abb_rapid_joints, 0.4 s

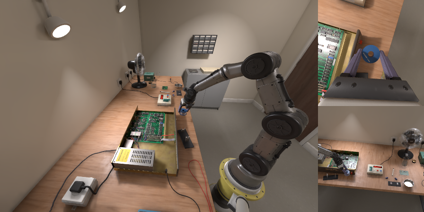R joints 8 3 29 101 -24 26 -135, 446 -109 102, 35 -24 -91, -55 -83 0, 52. Camera 68 443 576, 64 -53 -56, -64 -77 0
MoveAbsJ [8.2,3.4,28.8,100.8,-24.4,26.2,-134.6], vmax, fine, tool0;
g_MoveTo 52.5;

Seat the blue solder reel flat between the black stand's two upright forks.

MoveAbsJ [-2.1,-10.2,33.6,113.2,-31.0,24.9,-123.0], vmax, fine, tool0;
g_MoveTo 42.5;
